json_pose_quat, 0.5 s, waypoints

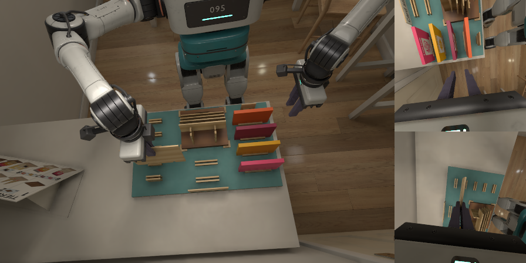R 550 -259 272, 0 0 -100, -100 6 0, 4. L 451 201 214, 1 0 -100, -100 6 -1, 29. Base. Camera 761 -97 888, -38 -3 -93, 12 99 -8
{"right": {"position": [0.550, -0.259, 0.272], "rotation": [0.002, -0.686, 0.728, -0.001], "gripper": 0.004}, "left": {"position": [0.451, 0.201, 0.214], "rotation": [0.002, -0.686, 0.728, -0.002], "gripper": 0.029}, "base": [0.000, 0.000, 0.000]}

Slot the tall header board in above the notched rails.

{"right": {"position": [0.461, -0.108, 0.317], "rotation": [0.001, -0.686, 0.727, 0.002], "gripper": 0.000}, "left": {"position": [0.451, 0.201, 0.213]}}
